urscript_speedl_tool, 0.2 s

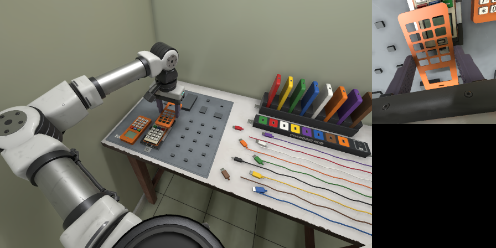R -65 454 482, -1 100 3, -94 -2 35, 58. Base. Camera 514, 0 74 68, 100 0 0

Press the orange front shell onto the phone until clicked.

speedl(in_tool([0.184, 0.040, 0.001, -0.05, -0.02, 0.07]), a=5)
rq_move(145)
set_base([0.000, 0.000, 0.00])
